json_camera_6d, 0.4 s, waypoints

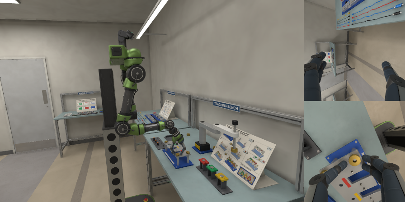R 200 400 1203, 3 99 16, -99 0 17, 34, tips 0 -25 146, 12 26 147, -12 24 147. L -296 101 1938, -15 45 88, 17 89 -43, 126, tips 0 75 145, 12 -74 147, -12 -74 147. Base. Camera 1522, -6 -99 -16
{"right": {"position": [0.200, 0.400, 1.203], "rotation": [-0.165, 0.166, -0.972, -0.986, 0.000, 0.168], "gripper": 0.034, "thumb": [0.000, -0.025, 0.146], "index": [0.012, 0.026, 0.147], "middle": [-0.012, 0.024, 0.147]}, "left": {"position": [-0.296, 0.101, 1.938], "rotation": [0.973, -0.087, 0.214, 0.174, 0.886, -0.429], "gripper": 0.126, "thumb": [0.000, 0.075, 0.145], "index": [0.012, -0.074, 0.147], "middle": [-0.012, -0.074, 0.147]}, "base": [0.000, 0.000, 0.000]}

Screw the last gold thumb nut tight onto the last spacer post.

{"right": {"position": [0.180, 0.405, 1.183], "rotation": [-0.133, 0.163, -0.978, -0.991, 0.009, 0.136], "gripper": 0.033, "thumb": [0.000, -0.026, 0.145], "index": [0.012, 0.024, 0.147], "middle": [-0.012, 0.025, 0.147]}, "left": {"position": [-0.296, 0.101, 1.939], "rotation": [0.975, -0.089, 0.205, 0.171, 0.887, -0.429], "gripper": 0.126, "thumb": [0.000, 0.075, 0.145], "index": [0.012, -0.074, 0.147], "middle": [-0.012, -0.074, 0.147]}, "base": [0.000, 0.001, 0.000]}
